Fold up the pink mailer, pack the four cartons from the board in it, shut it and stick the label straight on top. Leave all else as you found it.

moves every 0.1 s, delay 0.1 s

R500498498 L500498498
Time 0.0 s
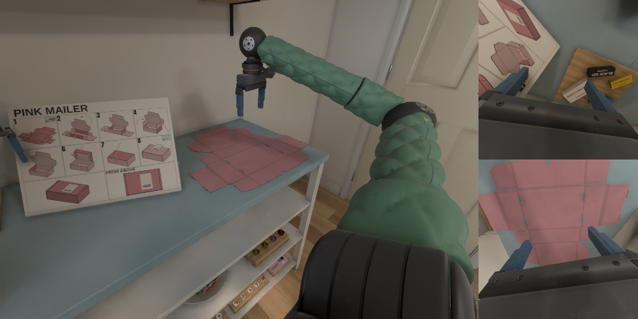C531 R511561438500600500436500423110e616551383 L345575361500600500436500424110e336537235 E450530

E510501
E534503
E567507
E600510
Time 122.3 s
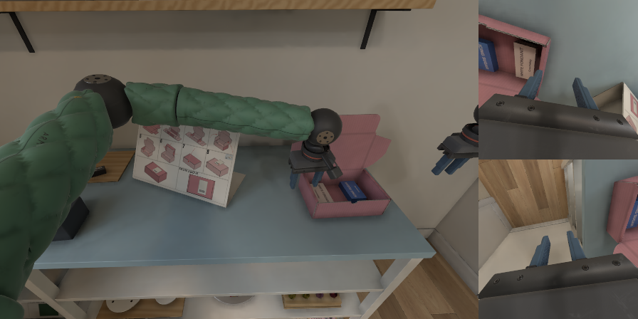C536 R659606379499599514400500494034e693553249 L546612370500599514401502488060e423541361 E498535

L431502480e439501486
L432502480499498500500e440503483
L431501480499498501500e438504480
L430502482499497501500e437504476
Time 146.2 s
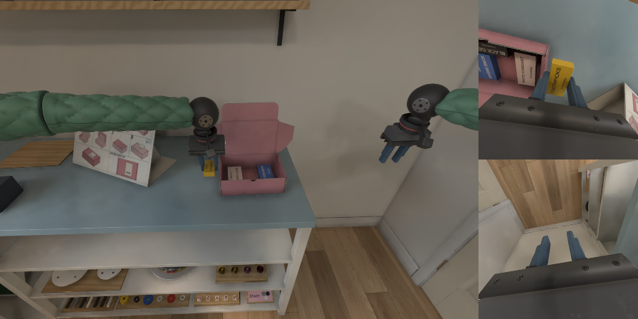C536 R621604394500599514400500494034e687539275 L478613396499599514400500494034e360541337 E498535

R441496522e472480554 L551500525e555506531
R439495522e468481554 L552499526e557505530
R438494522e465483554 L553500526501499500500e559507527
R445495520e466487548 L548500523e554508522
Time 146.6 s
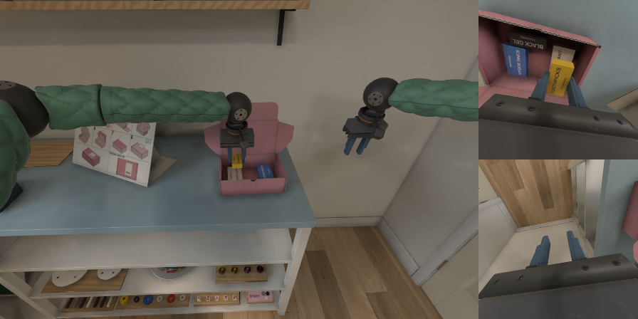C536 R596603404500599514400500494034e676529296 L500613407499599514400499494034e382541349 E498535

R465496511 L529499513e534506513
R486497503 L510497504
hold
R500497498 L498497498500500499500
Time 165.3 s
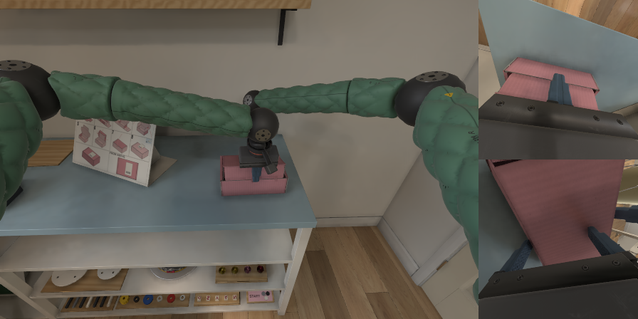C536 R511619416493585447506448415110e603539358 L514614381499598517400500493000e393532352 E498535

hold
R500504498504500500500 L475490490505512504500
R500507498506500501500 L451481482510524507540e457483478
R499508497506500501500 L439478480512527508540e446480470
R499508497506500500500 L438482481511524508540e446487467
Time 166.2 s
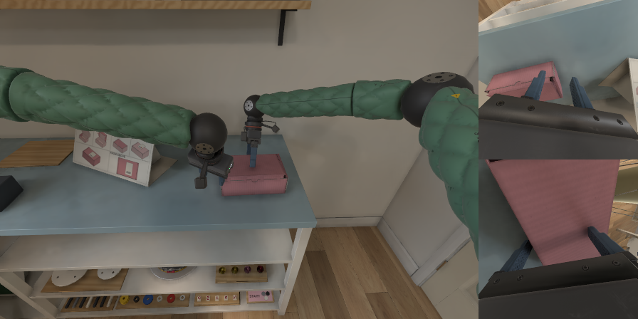C536 R511624415492589456507456410110e606539358 L477606371495592538409480536048e360522331 E498535

R500504499 L433499491504508509500e449508453
R500499500 L433499491504509509500e449512448
R501489506 L434498492505509508500e452514444
R502478512 L433499491505509508500e453517438
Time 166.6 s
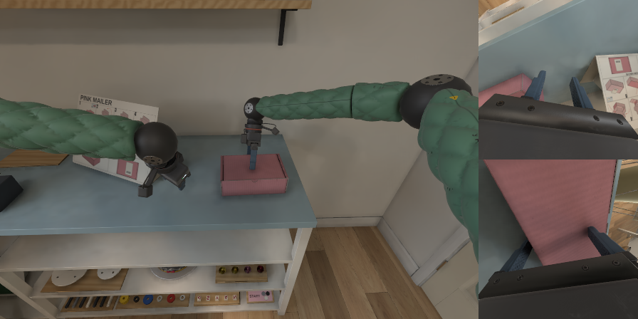C536 R511626415492589456506456410110e606540357 L448606368490589545418467546048e337525309 E498535

R503465517 L434499491505509508500e457521435
R505460520501499500460 L434499491505508509500e461525433
R507464521500498498460 L434498491505508509500e465530429
R508475520498498495460 L434499492505509508500e471533425
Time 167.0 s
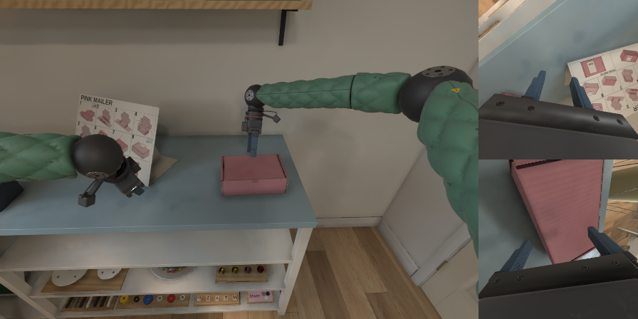C536 R513614423492590457506457410110e604535358 L419606365487583554429455554048e317533279 E498535

R508481520497497493460 L435499493505509508500e476535424
R508483520498497493460 L434499492505509509500
R505488511499498496460 L435499491504509509500
R503495503500499499460 L435499491505509508500
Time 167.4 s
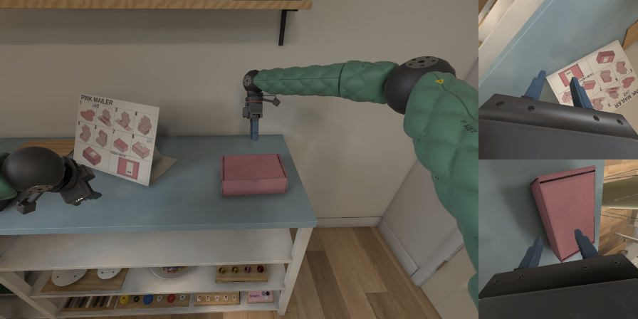C536 R516605432502589454506454412051e595532360 L391606362485578561443443559048e306550244 E498535

R502498499500500500470 L437497491505509508500
L435498491505509508500e506535438
L435498492505508508500e509532447
L434498492506508508500e511526452
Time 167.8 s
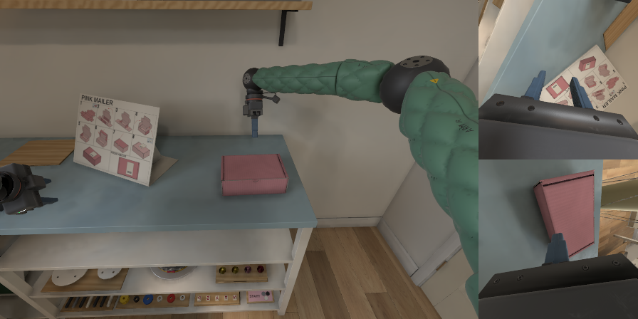C536 R516604433503588453506453412000e594532361 L366606359485573567456434561048e306567212 E498535

L435499492505509508500e511519459
R502499499 L434498491505509509500e511514464
L434497491505509509500e510511471
L436498491505509508500e508506477
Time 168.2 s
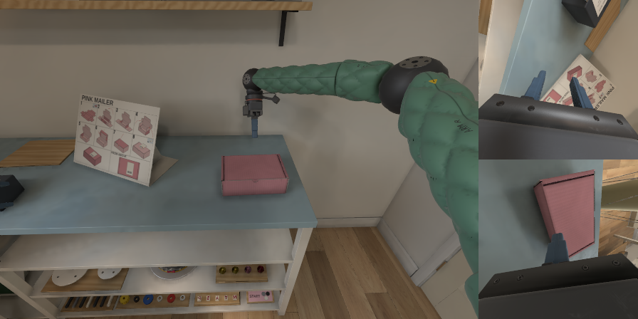C536 R517604433503588453506453412000e594532361 L334606356487565575475425561048e312578192 E498535

L435500491505509508500e506501483
L435503492505508507500e503497489
L437509493e500496497
L441514494501501502500e497495505
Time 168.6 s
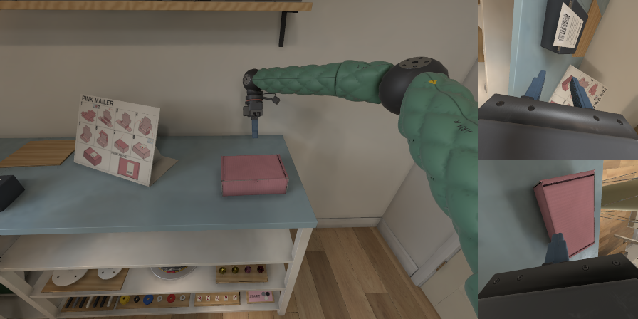C536 R517604434503588453506453412000e594532362 L306607353491558581491419558048e316580182 E498535

L463509496e497497506
L488503498e497497507
hold
L502497499
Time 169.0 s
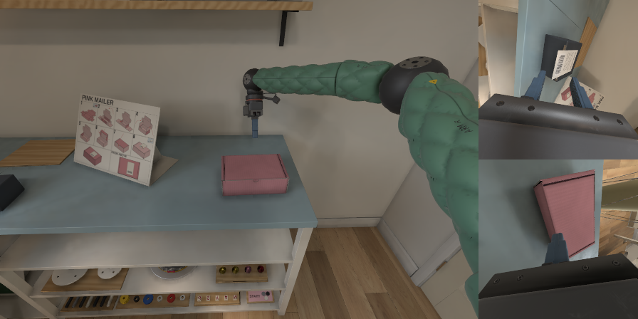C536 R517604434503588453506453412000e594532361 L290612351491557581493418557048e316579181 E498535

hold
hold
R501498498 L502498500
R502497498
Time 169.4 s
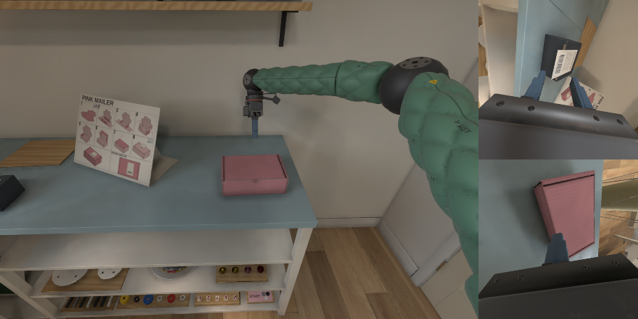C536 R517604434503588453506453412000e594532361 L289612351490557581493418557048e316579181 E498535

R502497498 L502498500
hold
hold
R501498499 L501499501
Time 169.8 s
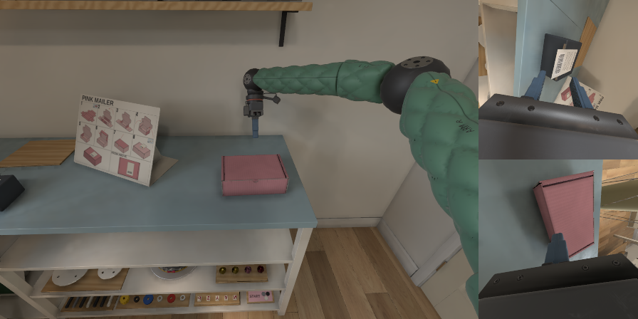C536 R517604433503588453506453412000e594532361 L290612352490557581493418557048e316579182 E498535

L498505509
L495512519500501500500
L495514522e489492529
L497512518
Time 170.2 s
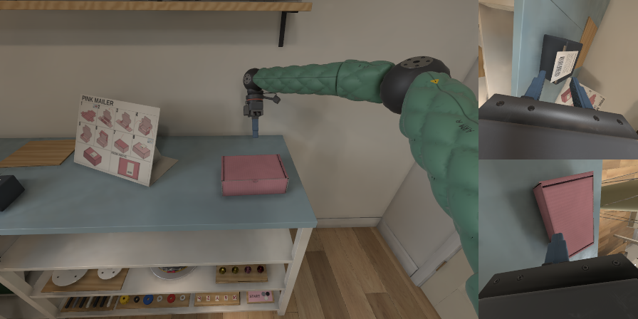C536 R517604433503588453506453412000e594532361 L288615356491557581493418557048e314577186 E498535

L500507512
L501503506500500500460
L501499502501500500460
L501498500501500500460
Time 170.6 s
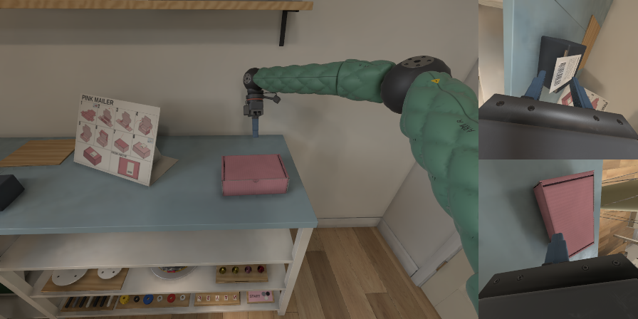C536 R517604433503588453506453412000e595532361 L288619362491558581493418557048e312575192 E498535

L501498500500500500464
hold
hold
L501501498
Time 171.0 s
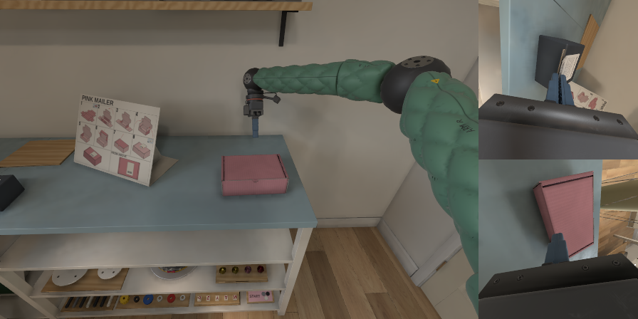C536 R517604433503588453506453412000e594532361 L287618363491557582494418556002e311575193 E498535

L501493495
L502482493
L504461491498500500500e500500500
L508442496e498499506
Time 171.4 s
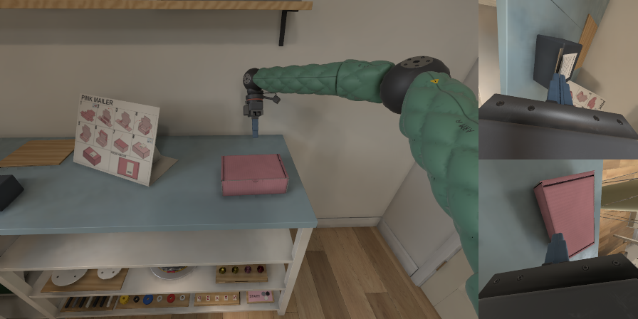C536 R517604433503588453506453412000e594532361 L287617362491556582494417556000e312575191 E498535

R502498498e490502503 L526448502e496497510
L546466506e496494511
L559483508e496494512
L563495508500501500500e495493514
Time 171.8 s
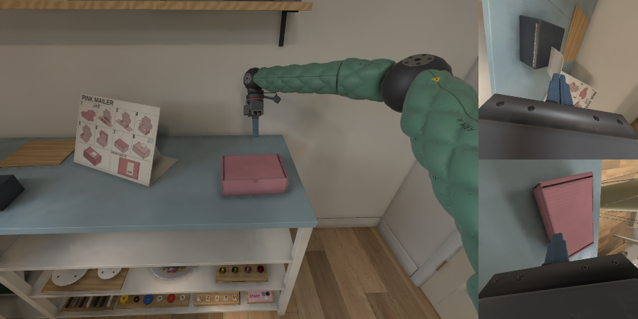C536 R517603433503588453506453412000e594531361 L298596362491557582494418557000e312576191 E498535

L565499508e494493517
L566499507500501500500e493492520
L565498507e493491526
L568499507500501500500e492487531
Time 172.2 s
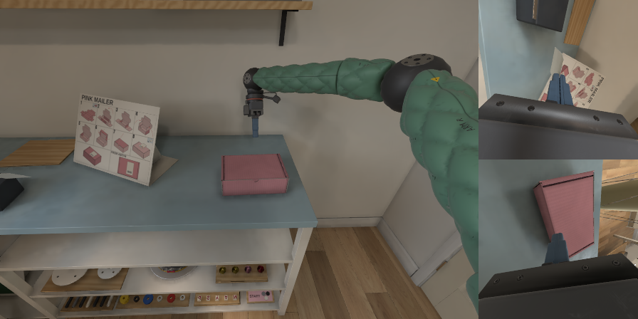C536 R517603433503588453506453412000e594531361 L324595366491557582494418557000e310574196 E498535

L566499507e491484533
L567500507500501500500e491483539
L566499508
L567499508500501500500
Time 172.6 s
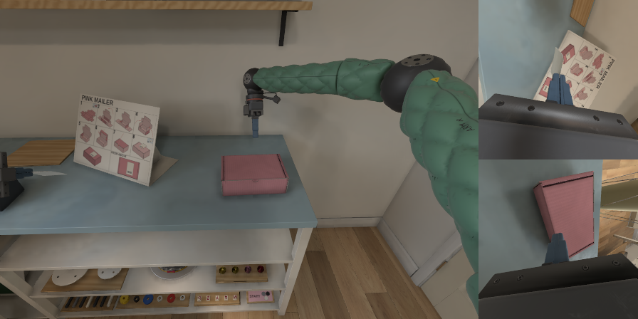C536 R517604433503588453506453412000e594531361 L352596369492557582495418557000e307569208 E498535

L566500507500502500500
L566499507
L565498507
L566499507e506467574
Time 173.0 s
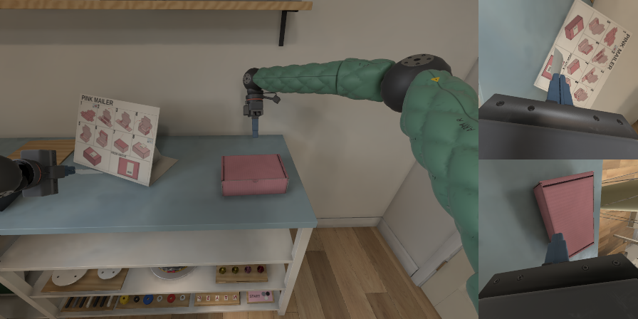C536 R517604433503588453506453412000e594531361 L380597373493557582496418557000e305558229 E498535

L565499507500501500500e513465578
L565499507e518466579
L565499507e525468582
L565499507499501500500e532473582
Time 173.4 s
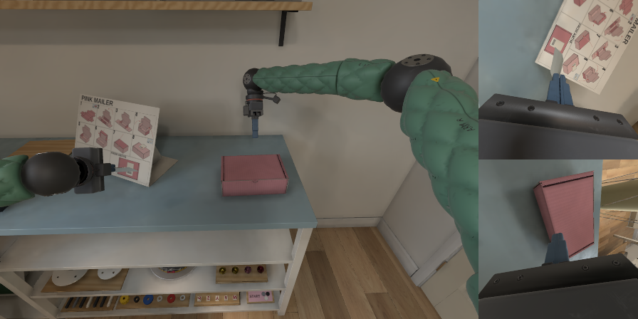C536 R517604433503588453506453412000e594531360 L408597376494557582496418557000e310544260 E498535

L567499509e537475583
L565500512e544480581
L563499515e548485576
L564499517e554486573
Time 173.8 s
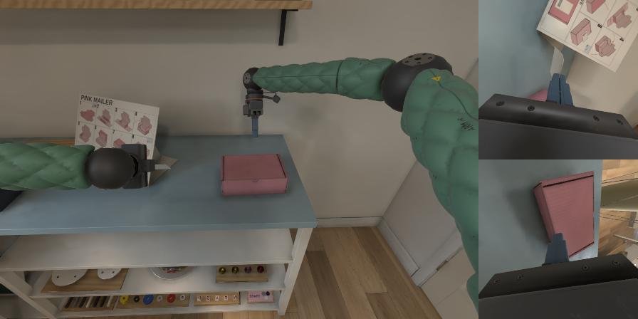C536 R517604432503588453506453412000e594530360 L435597380494558582496418558000e324533293 E498535

L562499518e555490565
L564499518e559493562
L564499518e559495556
L562499517e559499549
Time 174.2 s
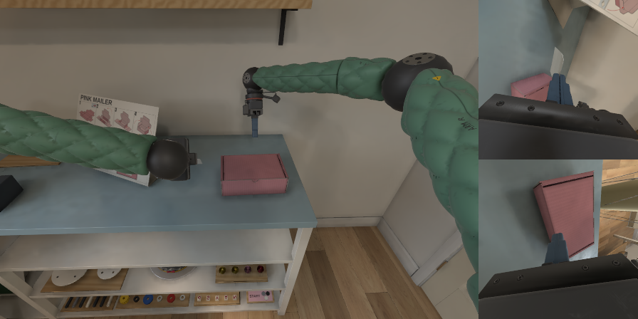C536 R516603432503588453506453412000e593530360 L462598388494558581496418558000e348527322 E498535

L562499517e559501544
L562499518e560502540
L564498518e562505537
L563499518e561506532
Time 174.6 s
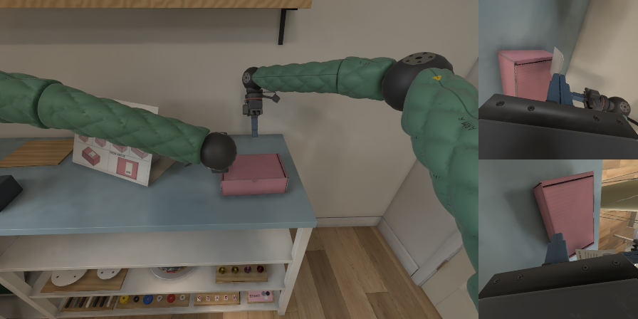C536 R516603432503588453506453412000e593530359 L488598396494558581496418558000e373525341 E498535

L562499518e560508528
L558499516e556508523
L537499509
L513499502
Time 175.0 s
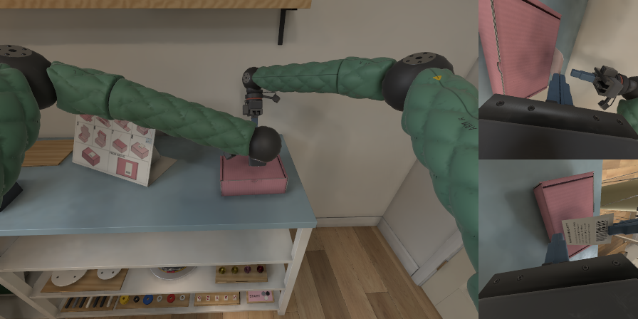C536 R516603432503588453506453412000e593530359 L514598404494558581496418558000e399526352 E498535

L499497499501501499500
hold
L498499499
hold
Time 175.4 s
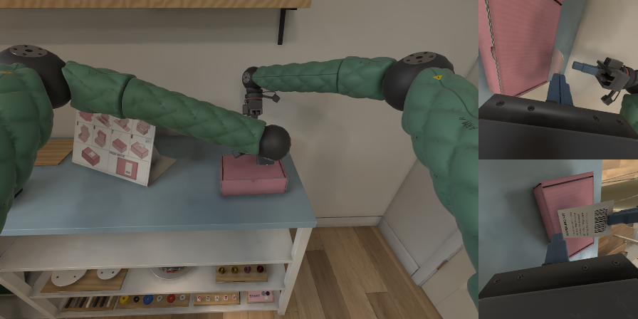C536 R516603432503588453506453412000e593530359 L518598405495557582496418557000e401526353 E498535

hold
hold
L498499498
hold
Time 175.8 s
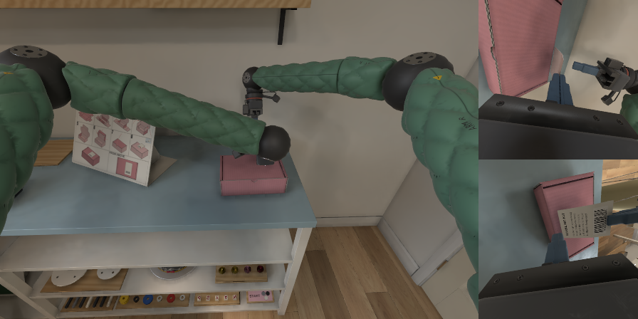C536 R516603432503588453506453412000e593530359 L518598405495557582496418557000e401526353 E498535

hold
hold
hold
L500502499
R500499498 L501506499
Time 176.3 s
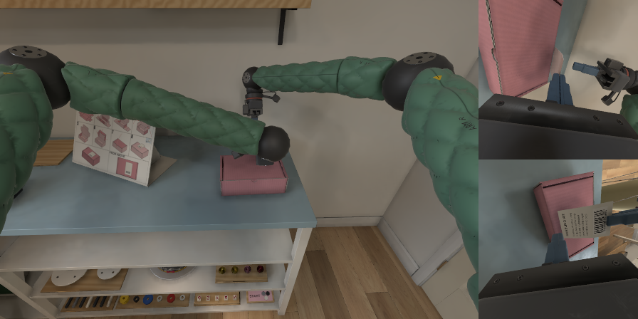C536 R516603432503588453506453412000e593530359 L517598405495557582496418557000e401526353 E498535

R500504495 L501508499
R500509491 L500508498
R501515484 L500512491
R501519478 L500518485
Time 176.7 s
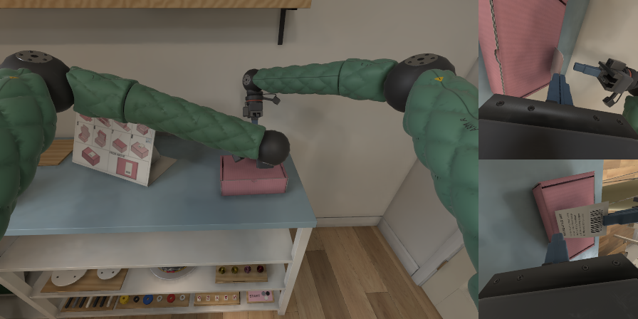C536 R516606430503588453506453412000e594531359 L518602405495557582496418557000e402529354 E498535

R501521475e508511500 L501522484e505516504
R501520475e506509500 L500523486
R501516481 L500521489
R500513487 L499520493
